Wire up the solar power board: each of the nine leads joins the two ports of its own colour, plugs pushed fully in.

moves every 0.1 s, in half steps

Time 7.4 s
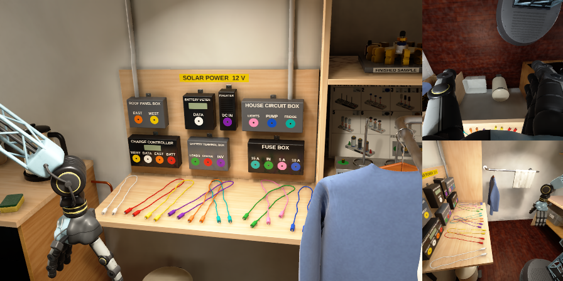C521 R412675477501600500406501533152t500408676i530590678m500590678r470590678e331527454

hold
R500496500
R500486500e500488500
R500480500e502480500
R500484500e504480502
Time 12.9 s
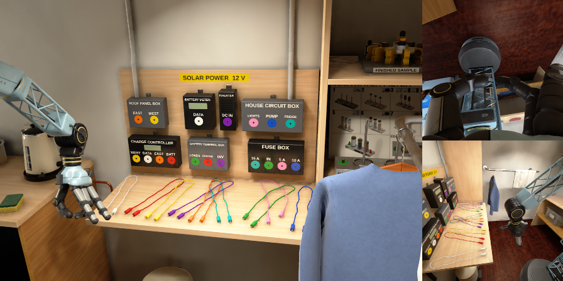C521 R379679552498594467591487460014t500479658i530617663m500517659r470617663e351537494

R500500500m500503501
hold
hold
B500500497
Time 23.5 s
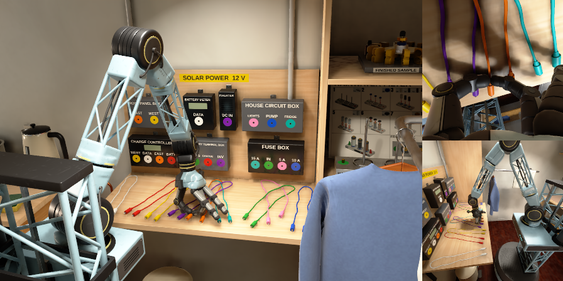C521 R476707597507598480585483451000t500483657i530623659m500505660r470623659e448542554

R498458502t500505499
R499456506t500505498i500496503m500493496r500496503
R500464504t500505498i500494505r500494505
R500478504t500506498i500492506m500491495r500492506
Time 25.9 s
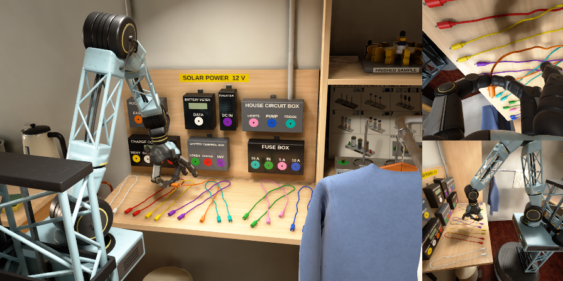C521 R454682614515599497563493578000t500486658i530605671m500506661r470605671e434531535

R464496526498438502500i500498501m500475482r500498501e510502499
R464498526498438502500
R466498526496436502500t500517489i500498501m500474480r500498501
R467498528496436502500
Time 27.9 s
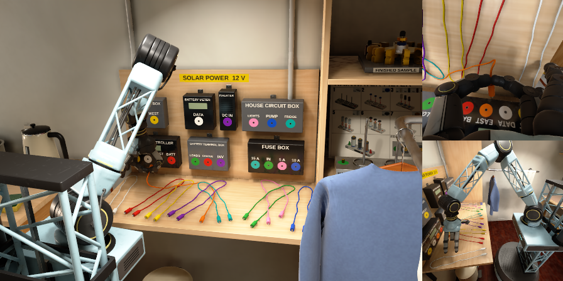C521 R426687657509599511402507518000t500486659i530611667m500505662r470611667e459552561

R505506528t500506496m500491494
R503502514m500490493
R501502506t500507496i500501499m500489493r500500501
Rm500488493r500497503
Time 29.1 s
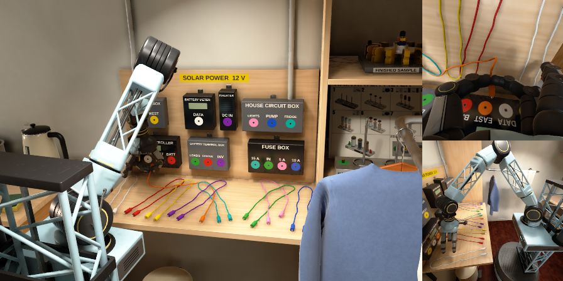C521 R427688660509599512402507518000t500486659i530604672m500506662r470602673e459554564

R507498509498500500500r500494503
R516498520i500494503r500494503e515518513
R524498534498502500500
R526500538498502500500i500496502
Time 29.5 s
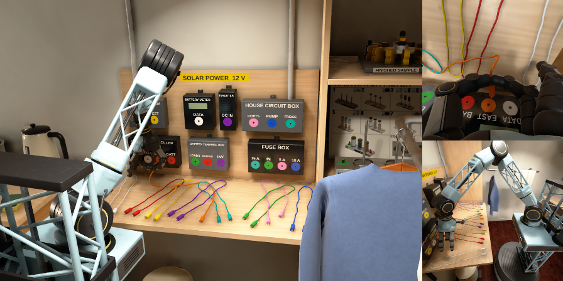C521 R430687664509599511402507519000t500486659i530598675m500505662r470596676e462557566

R520498534i500496502r500498501
R511500525
R506498518
R504498516
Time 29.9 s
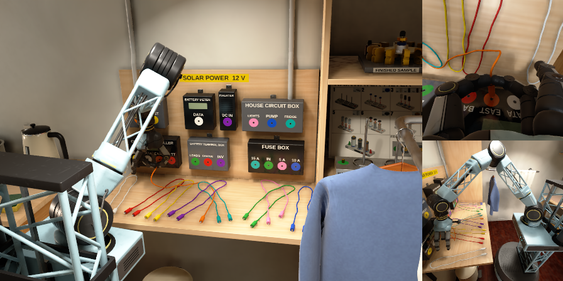C521 R432687669509599510402507519000t500486659i530595676m500506662r470595676e463560569

R504500516
R503500514
R501500510
Rt500513492m500479485
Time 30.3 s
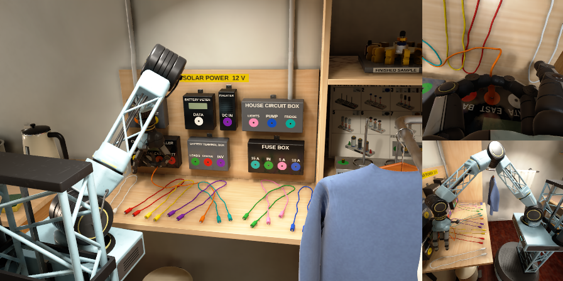C521 R433688671509599510402507519000t500486659i530595676m500505662r470595676e463561571

Rt500515490m500476482
Rt500516489m500475481
Ri500501499r500501499
Ri500503498m500474480r500503499
Rt500517489i500505498r500504498
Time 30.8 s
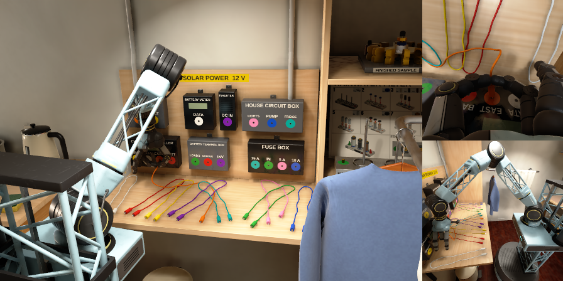C521 R433688671509599510402507519000t500486659i530595676m500505662r470596676e463561571

Ri500505498m500473479r500504498
Rt500518488
R499496506m500472478
R497494508504498500500
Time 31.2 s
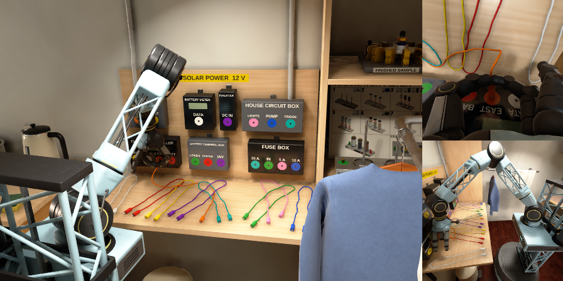C521 R433688671509599510402507519000t500486659i530600674m500505662r470600674e463561571

R495490509508496499500t500519487i500499500m500471476
R493488511512496499500
R493488515512496499500t500520486i500498500m500470475r500499501
R494488519510496499500
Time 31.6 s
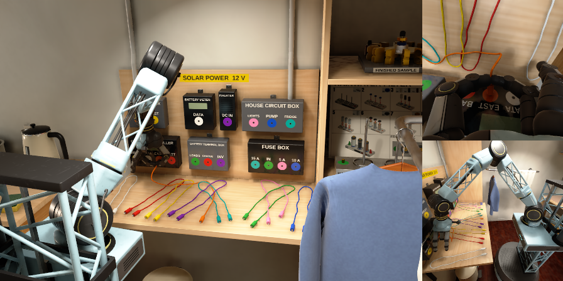C521 R432686671510598516402507517000t500486659i530598674m500505662r470600674e462558568

R498488520t500521485i500499501m500469473r500498501
R500490520504498500500
R502496518i500498501m500468472r500497501
R502496520
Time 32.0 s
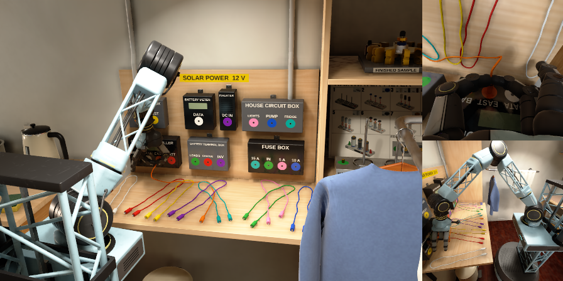C521 R432686672510598518402507516000t500486659i530597675m500505662r470597675e461558568

R504496522t500522484i500497501m500467471r500498501
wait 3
R503496514t500520485i500502499m500470474r500501499
R501496506t500510492i500513494m500484486r500512494e506500497
R500496502t500498497i500517491m500505495r500521488
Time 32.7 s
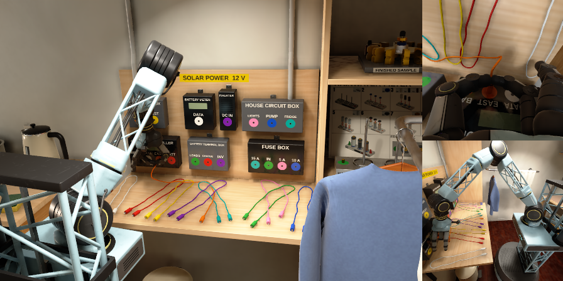C521 R432686672510598518402507517000t500486659i530598675m500505662r470598675e461558568

R500494498t500492499i500521487m500514498r500520488
R497486492t500491499i500516489m500515499r500516489
R492478485t500491500i500514489r500512490
R491470473t500496500m500505501r500508493
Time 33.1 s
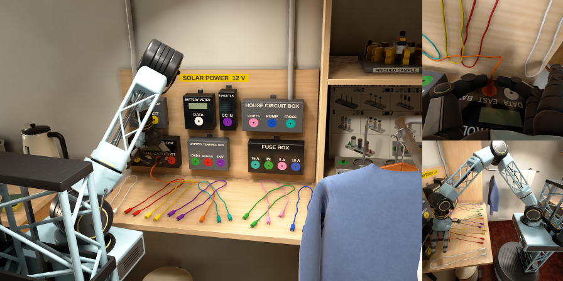C521 R431683671510598519402507516017t500479658i530620661m500519660r470621660e461556566

R492464459t500499500m500501500
R504456437500498500500m500499500r500504496
R522454417500496502500
R545462411502492504500e479440398
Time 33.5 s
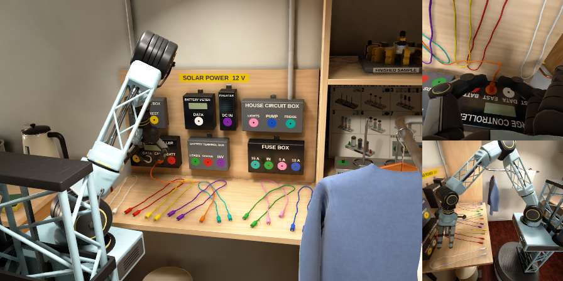C521 R432675660509598520401507515019t500478657i530625657m500520660r470621660e459547553

R566474415502490504500e458438402
R575486426500490502500e465452415
R576492436500490502500t500501500
R576498440500490502500
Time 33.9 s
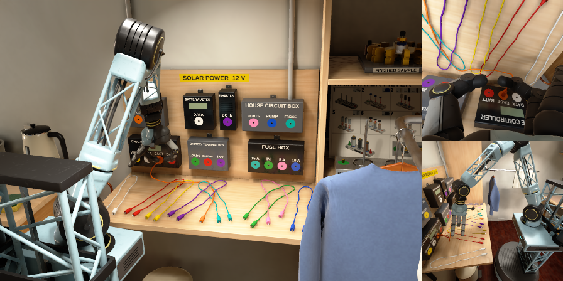C521 R445671644506597522400505508019t500478657i530625657m500520660r470621660e453537535

R576498442500490502500
R579500444500490502500
R583502443502490502500
R589504443502490504500
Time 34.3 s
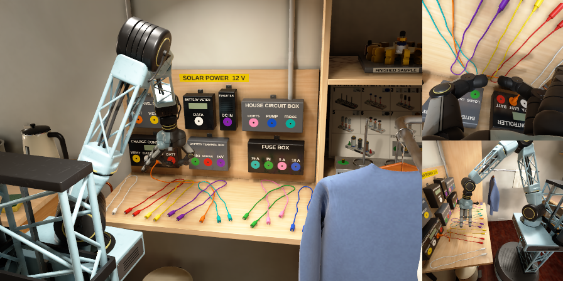C521 R459671634504597523400504501018t500478657i530625657m500520660r470621660e459537522

R587504443502490502500
R595506442500490502500
R600508438500488502500e559526430
R606510435502486502500e567536423
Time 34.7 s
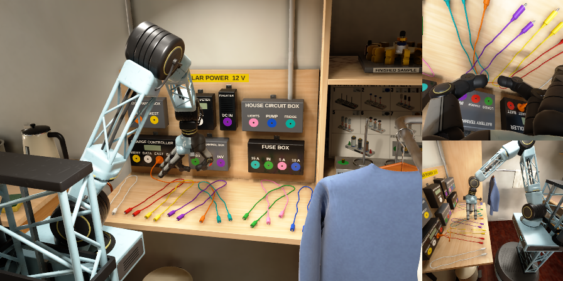C521 R479672621500597524400502492018t500478657i530625657m500520660r470621660e468540509

R610512434502486502500
R610512436500486502500
R610514438500486502500
R612516438502488502500
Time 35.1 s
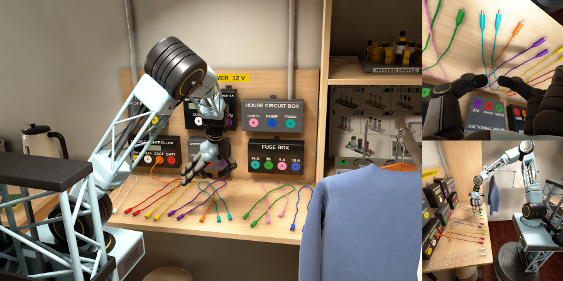C521 R502675607496597525402500482018t500478657i530625657m500520660r470621660e482549493

R614518436502488502500
R614518438500486502500
R615522440500486502500
R613524444500486502500
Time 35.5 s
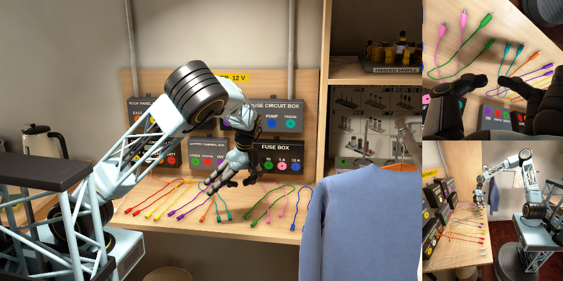C521 R525679595491596526404498472018t500478657i530625657m500520660r470621660e493562480

R613526444502486502500
R614534450502486504500
R612544454500486504500
R592554475500488504500e556584492
